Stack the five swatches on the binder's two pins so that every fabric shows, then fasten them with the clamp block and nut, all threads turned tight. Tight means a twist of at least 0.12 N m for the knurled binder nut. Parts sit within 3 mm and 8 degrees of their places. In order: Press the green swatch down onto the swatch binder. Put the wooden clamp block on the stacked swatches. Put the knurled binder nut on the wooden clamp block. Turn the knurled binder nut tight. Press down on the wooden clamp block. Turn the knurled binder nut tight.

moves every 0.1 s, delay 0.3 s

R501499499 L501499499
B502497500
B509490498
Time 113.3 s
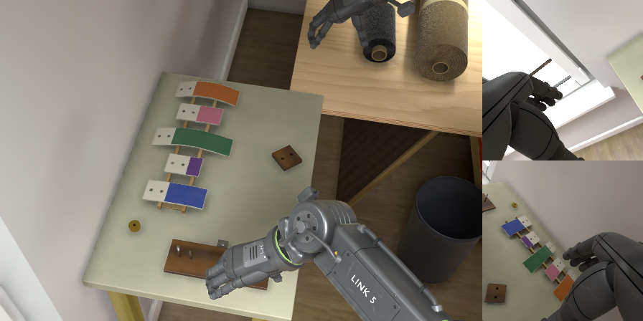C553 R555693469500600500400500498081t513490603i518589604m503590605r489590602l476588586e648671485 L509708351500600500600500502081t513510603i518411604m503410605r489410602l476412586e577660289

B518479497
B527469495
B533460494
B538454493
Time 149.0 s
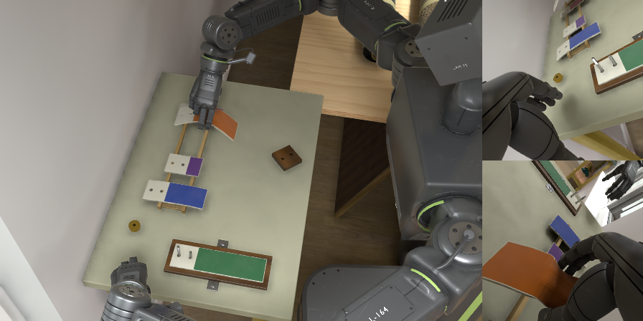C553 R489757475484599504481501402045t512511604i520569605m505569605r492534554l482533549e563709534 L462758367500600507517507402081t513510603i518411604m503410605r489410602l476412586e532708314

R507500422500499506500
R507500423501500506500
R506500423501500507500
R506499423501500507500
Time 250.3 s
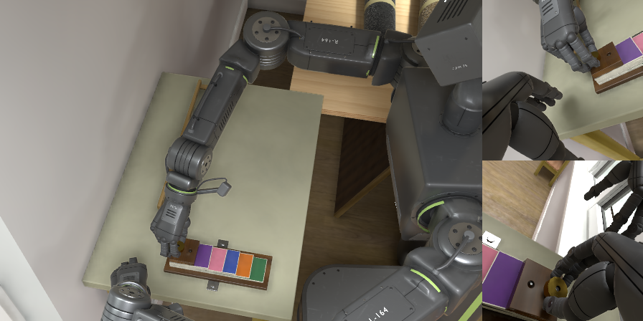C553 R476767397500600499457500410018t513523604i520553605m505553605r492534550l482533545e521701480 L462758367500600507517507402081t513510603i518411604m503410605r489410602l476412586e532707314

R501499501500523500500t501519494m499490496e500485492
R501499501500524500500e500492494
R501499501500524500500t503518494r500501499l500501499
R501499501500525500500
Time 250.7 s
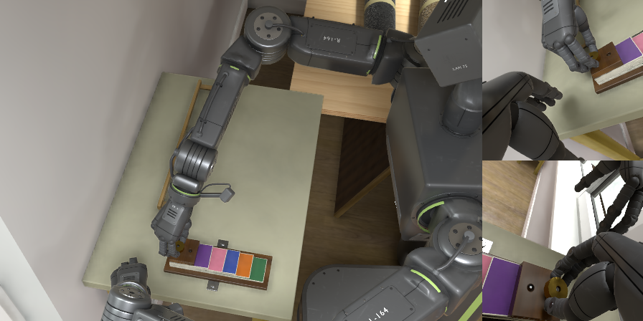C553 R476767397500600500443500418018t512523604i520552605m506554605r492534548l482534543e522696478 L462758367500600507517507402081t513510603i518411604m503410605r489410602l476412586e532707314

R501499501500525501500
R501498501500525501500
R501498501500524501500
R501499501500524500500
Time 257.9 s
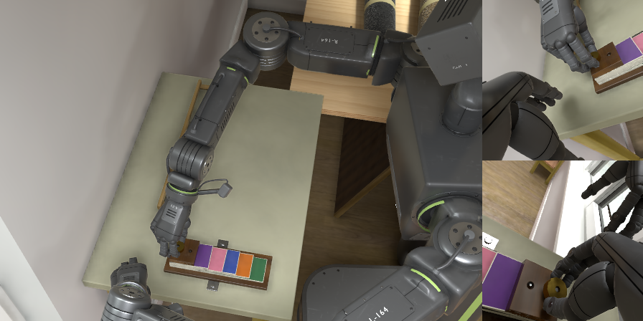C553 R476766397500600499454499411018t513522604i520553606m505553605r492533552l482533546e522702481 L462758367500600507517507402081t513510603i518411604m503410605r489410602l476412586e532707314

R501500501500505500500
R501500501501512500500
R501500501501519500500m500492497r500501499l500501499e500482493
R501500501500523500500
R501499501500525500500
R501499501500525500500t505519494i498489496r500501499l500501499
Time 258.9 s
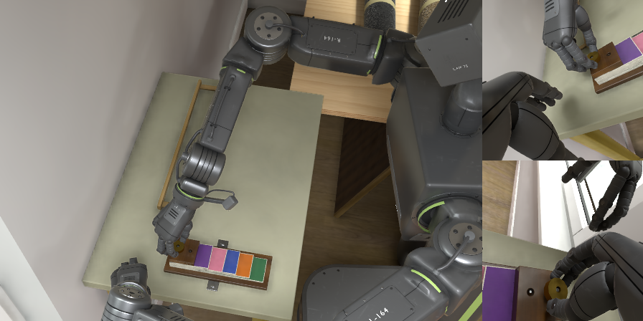C553 R476767397500600500430500429017t509523604i520553606m505553605r492534548l482534543e521695478 L462758367500600507517507402081t513510603i518411604m503410605r489410602l476412586e532707314

R501499501500523500500t512526490i497486495m499488494
R501499502500517500500i497487495m499487494
R501499502500513500500t514526490
R501499501500496500500t515526490
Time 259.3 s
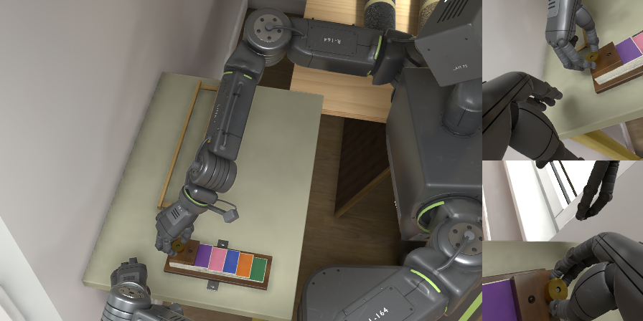C553 R476767397500600499413500451016t506524604i521551605m506553605r492536547l482535542e521695475 L462758367500600507517507402081t513510603i518411604m503410605r489410602l476412586e532707314

hold
Rt516526489
hold
hold
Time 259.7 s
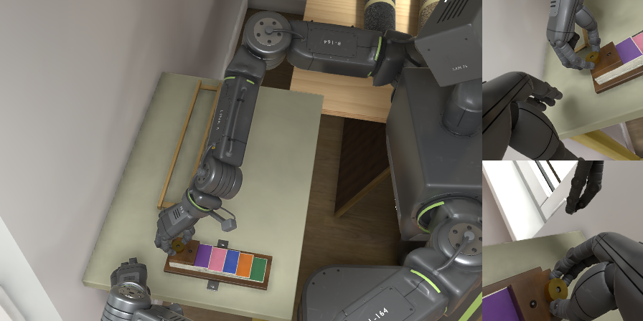C553 R476767397500600499407500464015t506524604i521551605m506553605r492536547l482535542e521695473 L462758367500600507517507402081t513510603i518411604m503410605r489410602l476412586e532707314

R501499500500505500500t516526489i496486494
R501499501500510500500
hold
hold
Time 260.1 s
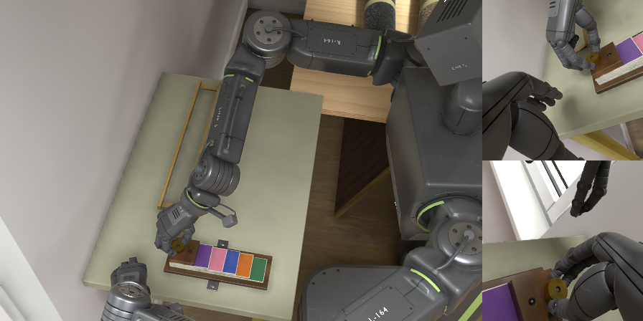C553 R476767397500600499410500457016t508524604i521551605m506553605r492536547l482535542e521695474 L462758367500600507517507402081t513510603i518411604m503410605r489410602l476412586e532707314

R502499500500503500500t517527489
hold
hold
hold
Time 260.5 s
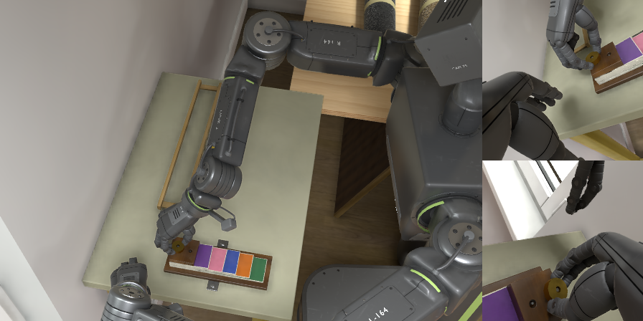C553 R476767397500600500407500464016t508523604i519552605m506553605r492536547l482535542e521695473 L462758367500600507517507402081t513510603i518411604m503410605r489410602l476412586e532707314

Rt509514496i499492497m499494497
Rt499500500i500499500m500499500
Rt500499500i500501500m500501500
Rt501498500i499502500m500501500
Rt502498500i499502500m500502500
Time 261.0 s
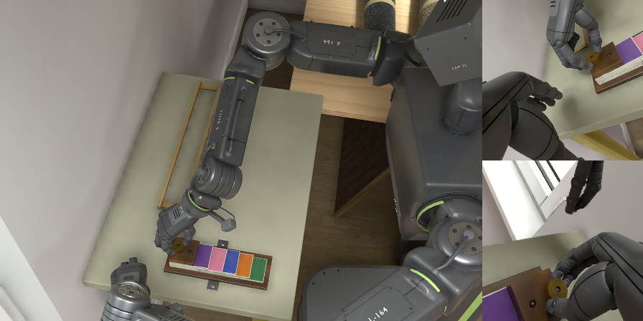C553 R476767397500600499406500465017t509523604i519552605m505553605r492536547l482535542e521695473 L462758367500600507517507402081t513510603i518411604m503410605r489410602l476412586e532707314

Rt502498500i500503500m500502500
Rt503493500i500508500m500508500r500500502l500499503
Rt503495500r500499503
Rt503497500i500505500m500505500r500499506l501498505
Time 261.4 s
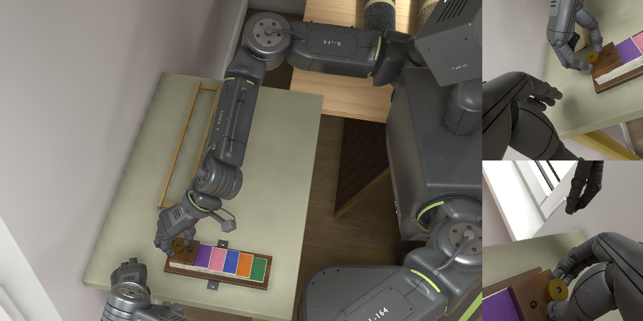C553 R476766397500600500406500465022t508521604i519555605m505555605r492536547l482535542e521695473 L462758367500600507517507402081t513510603i518411604m503410605r489410602l476412586e532707314

Rr500499505l500499503
R501497501t501496501i501505500m500504500
R501492501t501491501i501510500m500510500l500500501
R502483502t501486500i500515500m500515500r500500502l501500501e502489503
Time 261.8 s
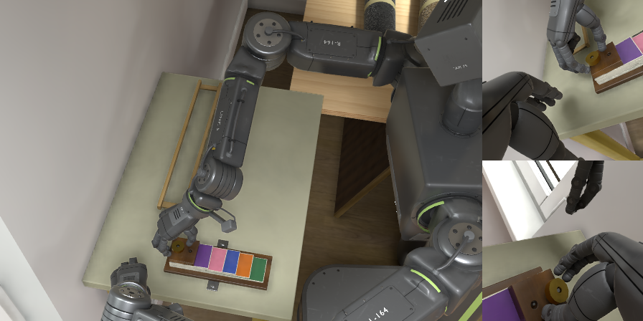C553 R476767397500600500406500466034t511515604i519562605m505563605r492535550l482534546e521695473 L462758367500600507517507402081t513510603i518411604m503410605r489410602l476412586e532707314

R503472503t500486500i500514500m500514500l501500503e503483504
R508462508l500500501e506475512
R515454514l500500501e509470519
R520453519e511471525
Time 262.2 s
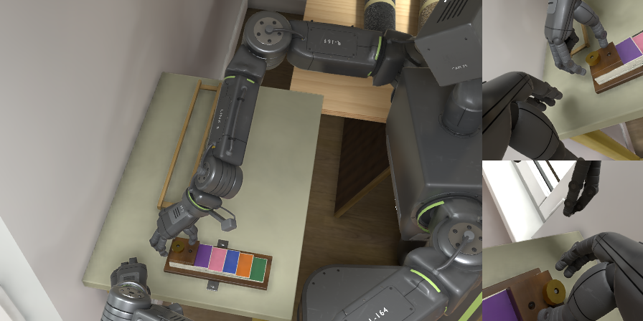C553 R476765397500600500406500466051t513508605i520571606m505571606r492534554l482533548e521694473 L462758367500600507517507402081t513510603i518411604m503410605r489410602l476412586e532707314

R523456521e513472526
R521465519
R516474514
R511484509
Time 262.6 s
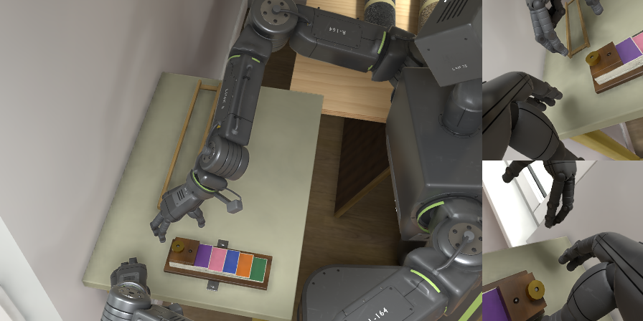C553 R479752400500600499406500466070t512498605i520580606m505580605r492534555l482533549e523685478 L462758367500600507517507402081t513510603i518411604m503410605r489410602l476412586e532707314

hold
hold
hold
hold
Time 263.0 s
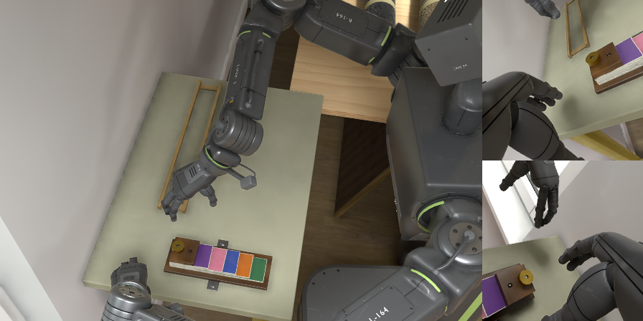C553 R485742405500600499406500466070t512498605i520580606m505580605r492534555l482533549e527679485 L462758367500600507517507402081t513510603i518411604m503410605r489410602l476412586e532707314

hold
hold
hold
hold
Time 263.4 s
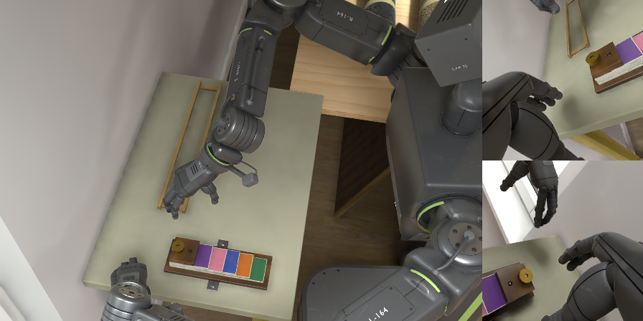C553 R485742405500600500406500466070t512498605i520580606m505580605r492534555l482533549e527678485 L462758367500600507517507402081t513510603i518411604m503410605r489410602l476412586e532707314

hold
hold
hold
hold
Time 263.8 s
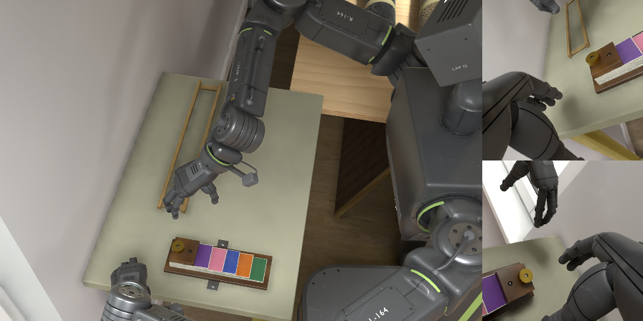C553 R485742405500600500406500466070t512498605i520580606m505580605r492534555l482533549e527678485 L462758367500600507517507402081t513510603i518411604m503410605r489410602l476412586e532707314

done
